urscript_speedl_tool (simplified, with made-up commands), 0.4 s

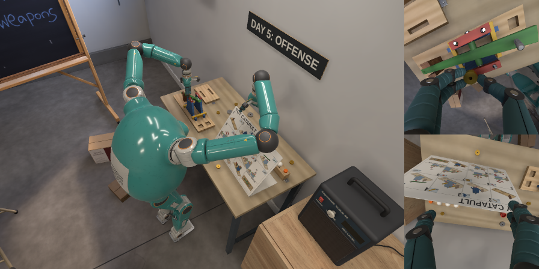R 254 865 887, 0 100 0, -64 0 77, 126, tips 0 -75 146, 12 74 147, -12 74 147. L -99 1027 1268, 1 100 3, 3 3 -100, 18, tips 0 18 145, 12 -18 146, -12 -16 146. Base. Camera 1204, 0 75 66, 100 1 0

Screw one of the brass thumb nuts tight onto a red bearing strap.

right: speedl(in_tool([0.000, 0.000, 0.000, 0.00, 0.00, 0.00]), a=5)
right: rq_move(0)
right: set_thumb([0.000, 0.000, 0.000])
right: set_index([0.000, 0.000, 0.000])
right: set_middle([0.000, 0.000, 0.000])
left: speedl(in_tool([-0.004, -0.003, 0.000, 0.00, 0.07, 2.20]), a=5)
left: rq_move(250)
left: set_thumb([0.000, -0.004, -0.001])
left: set_index([0.000, 0.000, -0.001])
left: set_middle([0.000, 0.000, 0.000])
set_base([0.000, 0.000, 0.000])
